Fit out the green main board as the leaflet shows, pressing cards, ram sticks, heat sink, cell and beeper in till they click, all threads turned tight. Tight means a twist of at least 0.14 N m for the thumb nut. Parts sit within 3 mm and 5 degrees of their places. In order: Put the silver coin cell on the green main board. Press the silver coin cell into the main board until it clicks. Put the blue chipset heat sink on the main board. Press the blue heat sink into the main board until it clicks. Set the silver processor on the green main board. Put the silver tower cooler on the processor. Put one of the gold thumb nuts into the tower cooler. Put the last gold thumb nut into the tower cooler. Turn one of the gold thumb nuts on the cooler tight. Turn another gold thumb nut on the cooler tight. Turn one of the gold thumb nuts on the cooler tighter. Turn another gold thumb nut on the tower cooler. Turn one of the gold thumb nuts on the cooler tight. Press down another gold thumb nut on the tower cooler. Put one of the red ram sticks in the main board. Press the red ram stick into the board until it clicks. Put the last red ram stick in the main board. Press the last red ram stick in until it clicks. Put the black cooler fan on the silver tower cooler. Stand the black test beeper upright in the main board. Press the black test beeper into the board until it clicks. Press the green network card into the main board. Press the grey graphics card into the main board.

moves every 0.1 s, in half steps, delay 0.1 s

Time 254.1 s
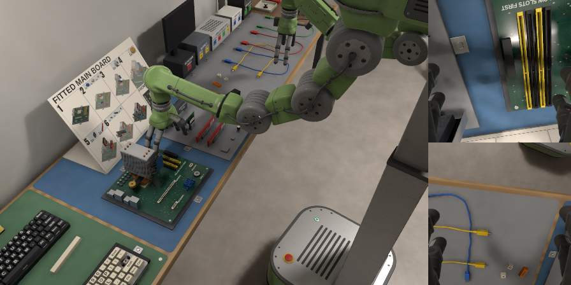C545 R566698575500600500466500406126t518426647i518574647m482574647r482426647e617661523 L454725476500600500436500423126t518574647i518426647m482426646r482573647e525670447

hold
L504500491
L509500491t500505498
L509500495t500506498
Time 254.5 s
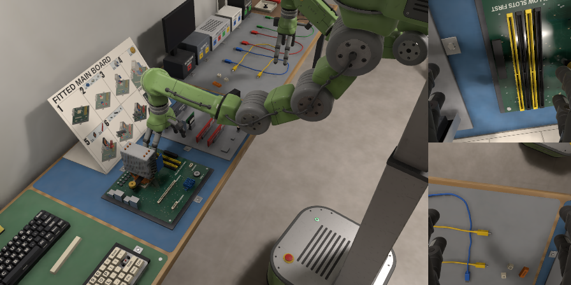C545 R566699575500600500466500406126t518426647i518574647m482574647r482426647e617661523 L454725475500600500436500423126t518570648i518426647m482426646r482573647e526671446

L507498503t501507497
L512496517t501507497
L514492527t501506498
L512494521t500501500
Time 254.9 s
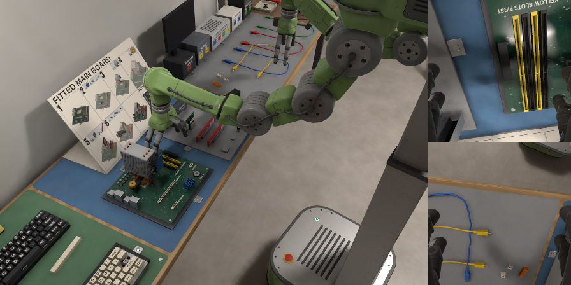C545 R566698575500600500466500406126t518426647i518574647m482574647r482426647e617661523 L456725477500600500436500423126t519577645i518426647m482426646r482573647e527671447

Lt500498501
Lt500497501
hold
hold
Lt500499500
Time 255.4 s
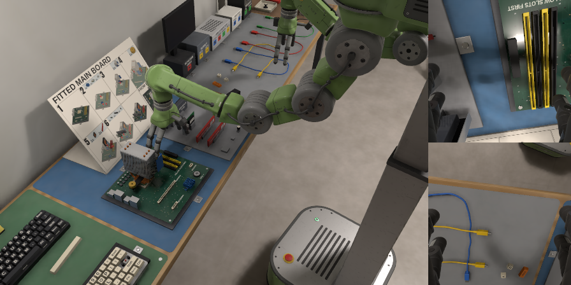C545 R566698575500600500466500406126t518426647i518574647m482574647r482426647e617661523 L456725479500600500436500423126t519575646i518426647m482426646r482573647e527671448

L503498499
L504496497
hold
hold
hold
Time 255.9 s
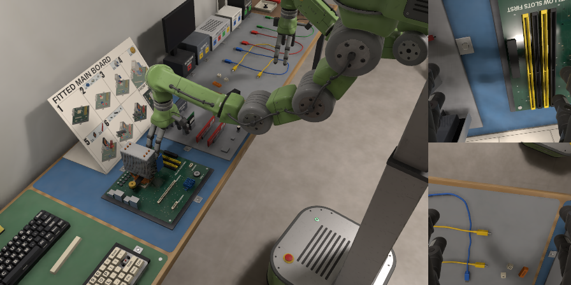C545 R566698575500600500466500406126t518426647i518574647m482574647r482426647e617661523 L456725478500600500436500423126t519574646i518426647m482426646r482573647e527671448

L505492498
L508482497
L518470491
L528462482499498502500
L540454472
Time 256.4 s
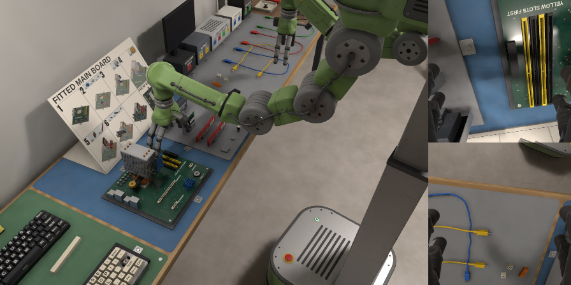C545 R566699575500600500466500406126t518426647i518574647m482574647r482426647e617661523 L459720477500600500436500423126t519574646i518426647m482426646r482573647e530672446

L550452464499498502500
L557448454499498502500
L561444443499496502500
L558444430499494502500
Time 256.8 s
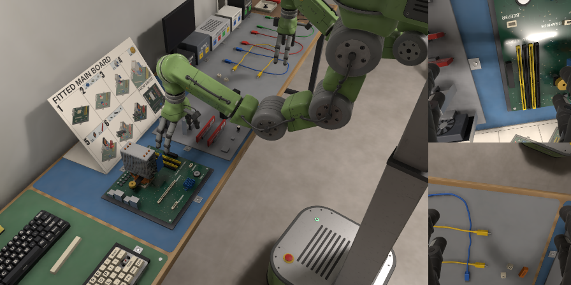C545 R566698575500600500466500406126t518426647i518574647m482574647r482426647e617661523 L469710469497600500437498422126t519574646i518426647m482426646r482573647e541672440

L555444418498492504500
L545450406496492503500
L532458400496492503500
L516470392496492503500
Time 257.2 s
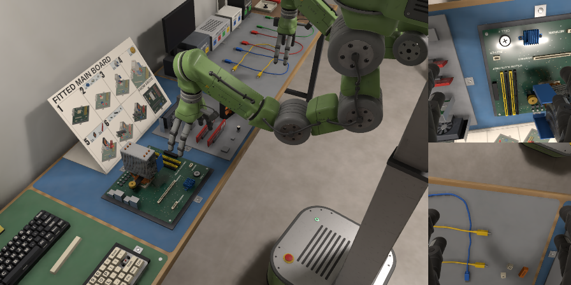C545 R566698575500600500466500406126t518426647i518574647m482574647r482426647e617661523 L480697448493600499443495418126t519574646i518426647m482426646r482573647e552668433

L500482389496492505500
L480494389496492505500
L464504394497492505500
L447514402497492505500
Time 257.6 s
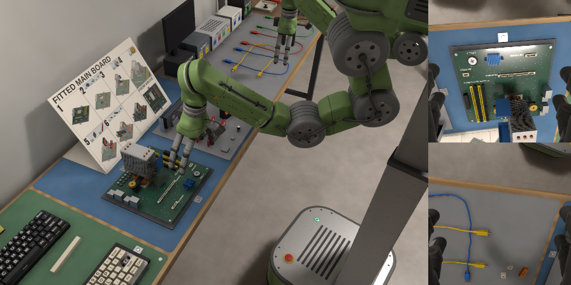C545 R566698575500600500466500406126t518426647i518574647m482574647r482426647e617661523 L477695428490599498447492416126t519574646i518426647m482426646r482573647e552668427

L434522411495492506500
L421530425495492506500
L414534439497492507500
L406536455497492507500
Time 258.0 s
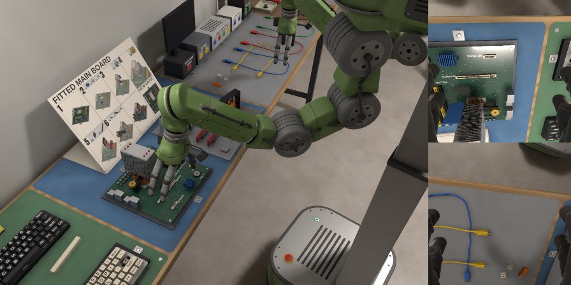C545 R566698575500600500466500406126t518426647i518574647m482574647r482426647e617661523 L462701410487599495452489413126t519574646i518426647m482426646r482573647e538671422

L400538468497492507500
L397540484496492509500
L396538499496492509500
L397536515498494508500
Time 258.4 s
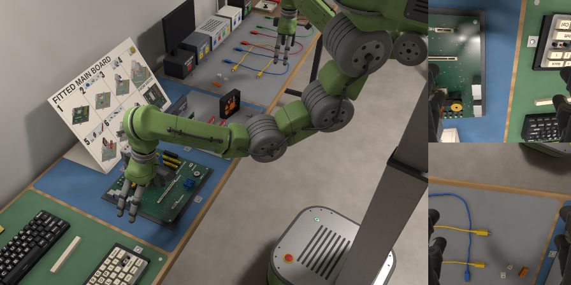C545 R566698575500600500466500406126t518426647i518574647m482574647r482426647e617661523 L441710404484598492458486411126t519574646i518426647m482426646r482573647e522668420

L402534524498494508500
L419534526
L440532524499498506500
L465524519
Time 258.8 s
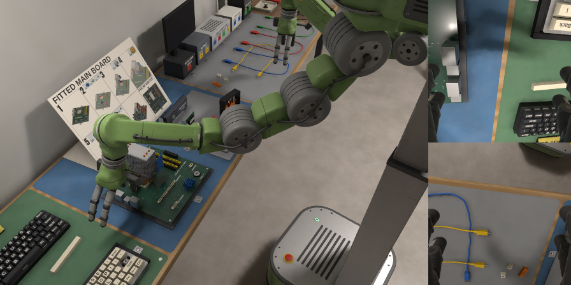C545 R566698575500600500466500406126t518426647i518574647m482574647r482426647e617661523 L420719409482598490461484409126t519574646i518426647m482426646r482573647e509660422

L484516510
L496506505
hold
hold
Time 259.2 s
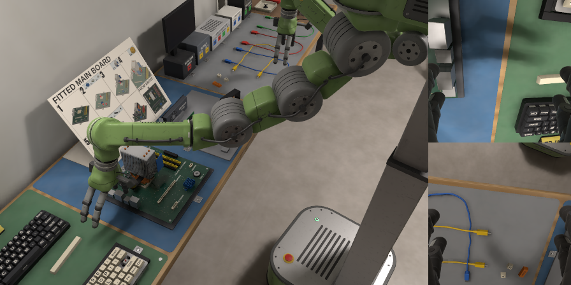C545 R566698575500600500466500406126t518426647i518574647m482574647r482426647e617661523 L417721410480598490462483409126t519574646i518426647m482426646r482573647e507658423

hold
hold
L504498502
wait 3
L532500513498498499500
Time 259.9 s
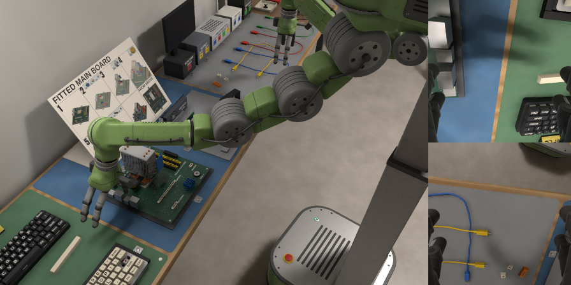C545 R566698575500600500466500406126t518426647i518574647m482574647r482426647e617661523 L417721411480597490462483409126t519574646i518426647m482426646r482573647e507658423

L555502524
L528502529
L484498528
L458496529
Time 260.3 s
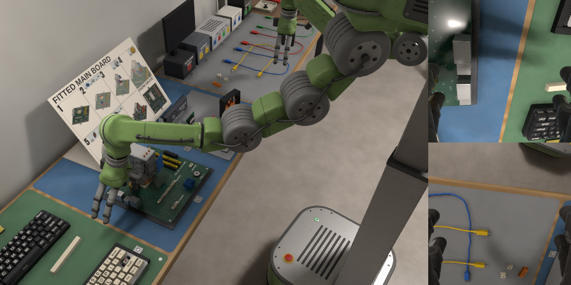C545 R566698575500600500466500406126t518426647i518574647m482574647r482426647e617661523 L423722414481598489462482409126t519574646i518428647m482426646r482573647e511663425

L447498528
L475498492i500490496
L508494455
L545492466i500498499
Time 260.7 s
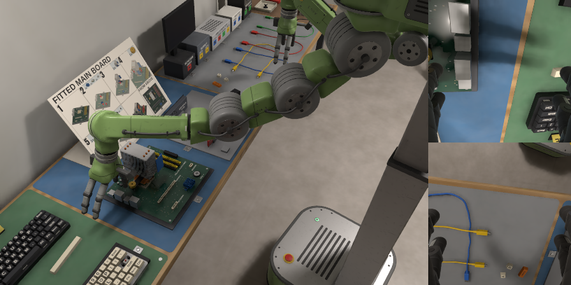C545 R565699575501600500466500406126t518426647i518574647m482574647r482426647e617661523 L416722415481598489461482409126t519574646i518427647m482426646r482573647e506658424

L563496499
L530500521
L484500530
L456500532
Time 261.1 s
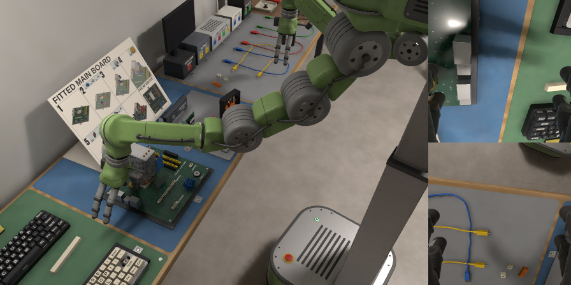C545 R567698574500600500466500406126t518426647i518574647m482574647r482426647e617661523 L423721414480597489462482409126t519574646i518428647m482426646r482573647e511663425

L450502530
L476500491i500490496
L511494454i500493497
L546492464i500498499
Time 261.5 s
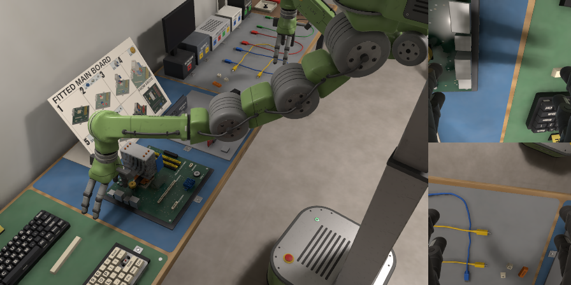C545 R565699575501600500466500406126t518426647i518574647m482574647r482426647e617661523 L416722414481598489462482409126t519574646i518426646m482426646r482573647e507658424

L562496501
L528500525
L483500532
L455502529
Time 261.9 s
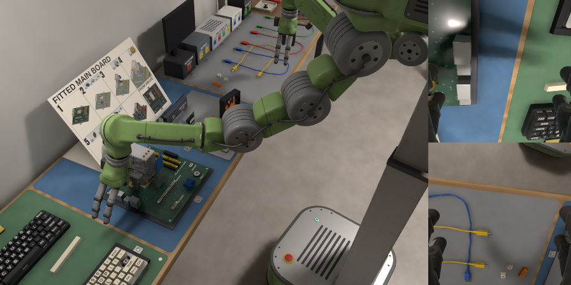C545 R567698574500600500466500406126t518426647i518574647m482574647r482426647e617661523 L423721414480597489462482409126t519574646i518428647m482426646r482573647e511663425

L449502529
L477500493i500491497
L511492454
L546492464i500498499
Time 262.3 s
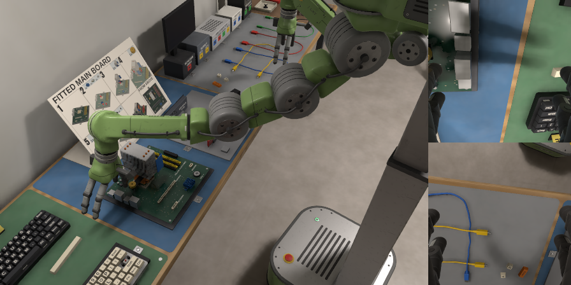C545 R565699575501600500466500406126t518426647i518574647m482574647r482426647e617661523 L416722414481598489462482409126t519574646i518426646m482426646r482573647e507658424

L562496501
L528500525i500501500
L483500532
L454502531
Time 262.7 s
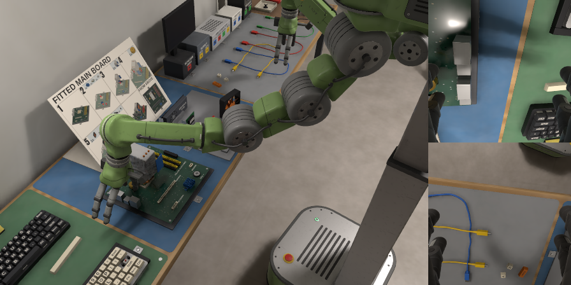C545 R567698574500600500466500406126t518426647i518574647m482574647r482426647e617661523 L423721415481597489461482410126t519574646i518431648m482426646r482573647e511663425

L449502529i500495499
L477500491i500490497
L511494454
L546494464i500498499
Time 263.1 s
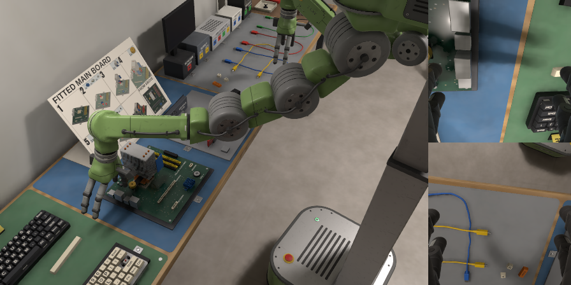C545 R565699575501600500466500406126t518426647i518574647m482574647r482426647e617661523 L416722415481598489462482409126t519574646i518426647m482426646r482573647e506658424

L562496501i500501500
L531500524
L483500532
L454500531
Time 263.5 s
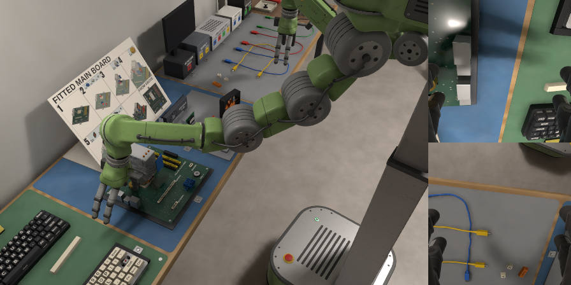C545 R567698574500600500466500406126t518426647i518574647m482574647r482426647e617661523 L423721414480597489462482409126t519574646i518427646m482426646r482573647e511663425

L447500528i500497499
L473502492i500490497
L510498456i500491497
L545494466i500497499
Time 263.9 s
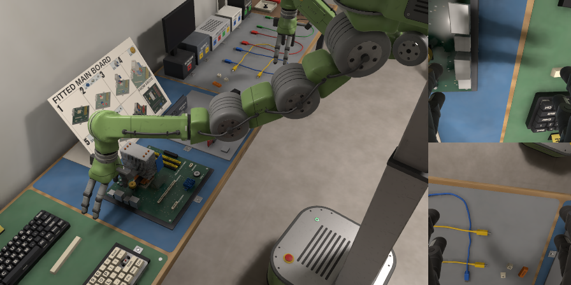C545 R565699575501600500466500406126t518426647i518574647m482574647r482426647e617661523 L416722414481598489462483409126t519574646i518425646m482426646r482573647e506658424

L562494501i500501500
L531498524
L483500532i500501501
L454502531
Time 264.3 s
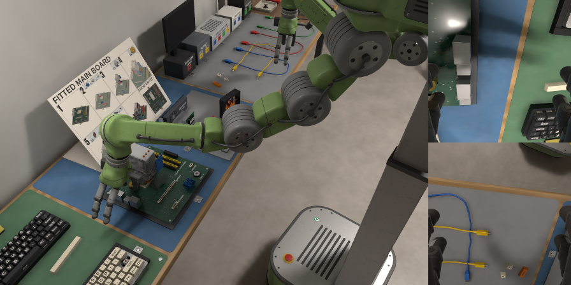C545 R567698574500600500466500406126t518426647i518574647m482574647r482426647e617661523 L423721414480597489462482409126t519574646i518428647m482426646r482573647e511663425

L447498528
L469500494i500491497
L504498455i500491496
L516490457i500497499
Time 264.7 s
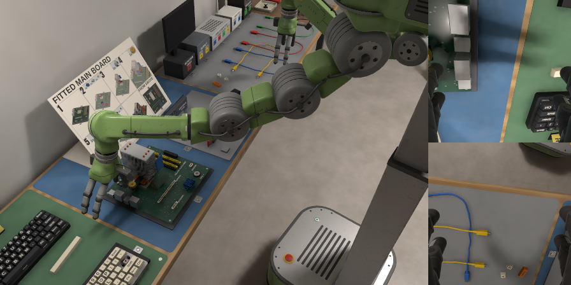C545 R565699575501600500466500406126t518426647i518574647m482574647r482426647e617661523 L416722415481598489461483409126t519574646i518427647m482426646r482573647e506657424

Li500500499
Li500501500
hold
hold
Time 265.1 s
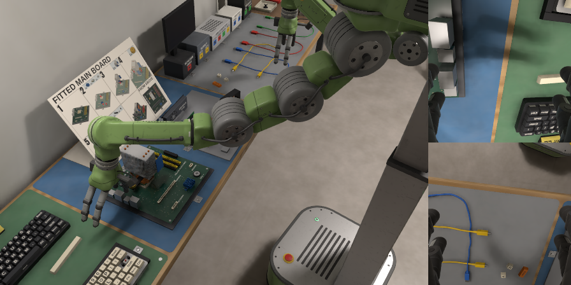C545 R566698575500600500466500406126t518426647i518574647m482574647r482426647e617661523 L418721411480597489462482409126t519574646i518426646m482426646r482573647e507658423

hold
L502500501
L502500501
hold
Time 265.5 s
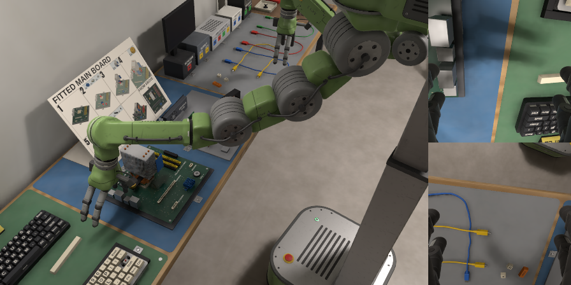C545 R566698575500600500466500406126t518426647i518574647m482574647r482426647e617661523 L417722411481597489462482409126t519574646i518426646m482426646r482573647e507658423

hold
hold
hold
L532500511
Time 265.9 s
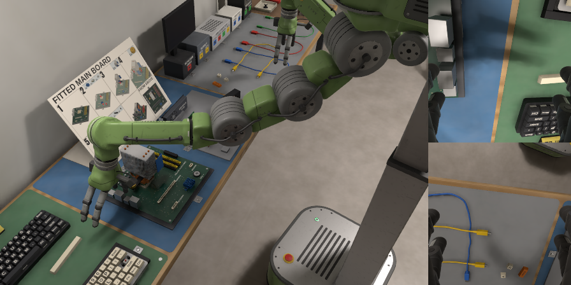C545 R566698575500600500466500406126t518426647i518574647m482574647r482426647e617661523 L417722411481597489462482409126t519574646i518426646m482426646r482573647e506658423

L554500521
L532502526
L484496528i500499500
L457498530
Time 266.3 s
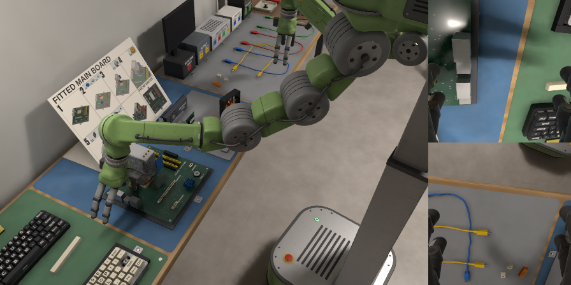C545 R566698575500600500466500406126t518426647i518574647m482574647r482426647e617661523 L423722414481597489462482409126t519574646i518429647m482426646r482573647e511662425

L447498528i500495498
L472498493i500489496
L508496455
L543494465i500498499
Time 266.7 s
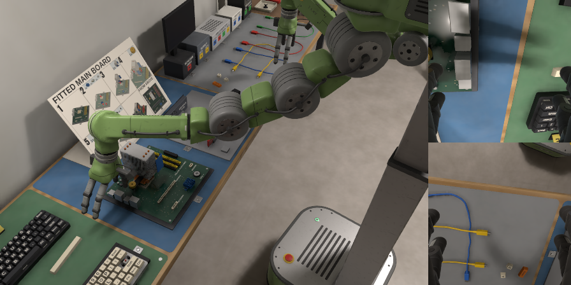C545 R565699575501600500466500406126t518426647i518574647m482574647r482426647e617661523 L416722415481598489461482409126t519574646i518426646m482426646r482573647e506657424

L563494499i500501500
L532498522i500501501
L484500530
L454500531
